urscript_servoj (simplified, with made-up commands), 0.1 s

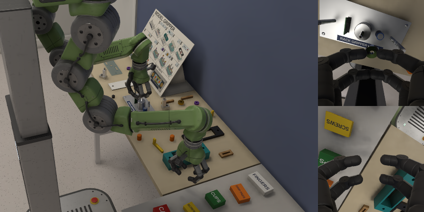R joints 33 -26 43 87 133 130 -21, 342 -368 85, 0 0 -100, -51 86 0, 28, tips 18 -21 131, 18 22 131, -18 22 131, -18 -22 131. L joints -20 -31 43 95 130 136 -105, 348 96 103, 0 -1 -100, 26 -97 1, 14, tips 19 16 132, 18 -14 131, -18 -7 128, -18 6 128. Torso joints 816. Base. Camera -191 -1096 1050, 38 70 -60, 90 -42 8
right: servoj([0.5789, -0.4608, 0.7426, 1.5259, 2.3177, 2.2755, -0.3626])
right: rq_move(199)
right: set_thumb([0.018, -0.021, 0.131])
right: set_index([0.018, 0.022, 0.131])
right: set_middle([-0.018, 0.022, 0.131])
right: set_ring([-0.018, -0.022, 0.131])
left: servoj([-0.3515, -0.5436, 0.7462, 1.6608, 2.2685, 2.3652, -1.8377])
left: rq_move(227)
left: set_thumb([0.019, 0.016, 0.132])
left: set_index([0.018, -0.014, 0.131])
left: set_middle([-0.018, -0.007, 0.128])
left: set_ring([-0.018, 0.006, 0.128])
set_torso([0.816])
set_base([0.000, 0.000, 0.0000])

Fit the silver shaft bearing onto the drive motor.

right: set_thumb([0.018, -0.022, 0.130])
right: set_index([0.018, 0.022, 0.130])
right: set_middle([-0.018, 0.021, 0.131])
left: servoj([-0.2783, -0.5373, 0.7753, 1.6322, 2.2463, 2.3778, -1.9244])
left: rq_move(255)
left: set_thumb([0.019, 0.008, 0.128])
left: set_index([0.018, -0.004, 0.126])
left: set_middle([-0.018, -0.005, 0.127])
left: set_ring([-0.018, 0.004, 0.127])
set_base([0.000, 0.000, -0.0001])
